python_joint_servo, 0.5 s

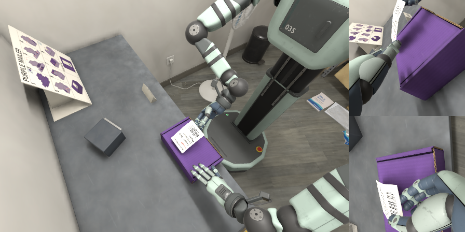R joints 57 20 69 108 -44 85 31, 484 0 935, 92 38 -10, 8 -44 -90, 18, tips 13 24 104, 18 54 105, 4 54 105, -11 55 102. L joints 86 28 24 52 -33 -46 -85, 560 198 875, 2 -18 -98, -15 97 -18, 24, tips 47 -87 63, 23 -120 82, 4 -128 86, -15 -122 82. Torso joints 831. Base. Camera 720 199 1510, -27 -43 -86, -85 53 0
right.servo_j([0.989, 0.344, 1.199, 1.893, -0.771, 1.484, 0.538])
right.gripper.move(0.018)
right.move_thumb(0.013, 0.024, 0.104)
right.move_index(0.018, 0.054, 0.105)
right.move_middle(0.004, 0.054, 0.105)
right.move_ring(-0.011, 0.055, 0.102)
left.servo_j([1.499, 0.483, 0.423, 0.903, -0.580, -0.803, -1.490])
left.gripper.move(0.024)
left.move_thumb(0.047, -0.087, 0.063)
left.move_index(0.023, -0.120, 0.082)
left.move_middle(0.004, -0.128, 0.086)
left.move_ring(-0.015, -0.122, 0.082)
torso.move(0.831)
base.move(0.000, 0.000, 0.000)

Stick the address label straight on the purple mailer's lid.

right.servo_j([0.962, 0.321, 1.243, 1.865, -0.773, 1.504, 0.540])
right.move_thumb(0.013, 0.023, 0.104)
right.move_index(0.018, 0.055, 0.105)
right.move_middle(0.004, 0.055, 0.105)
left.servo_j([1.504, 0.484, 0.418, 0.912, -0.582, -0.792, -1.493])
left.move_index(0.023, -0.119, 0.081)
left.move_middle(0.003, -0.128, 0.087)
left.move_ring(-0.015, -0.121, 0.082)
